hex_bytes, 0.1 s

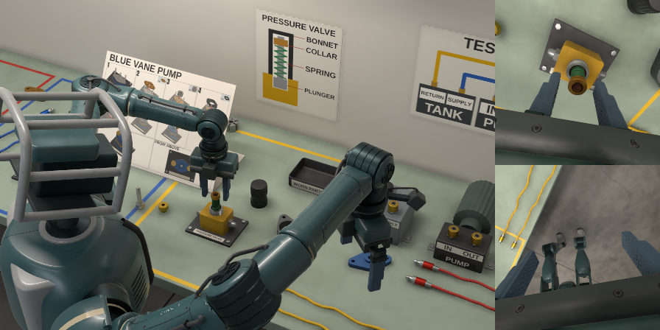R 183 961 966, 0 100 0, 29 0 -96, 110. L -97 1247 1494, -1 100 0, 96 1 -29, 44. Base. Camera 1363, -1 61 79, 100 1 0

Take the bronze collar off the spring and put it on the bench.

8008008008008008000008017FF8007E87EE7FFF59800800800
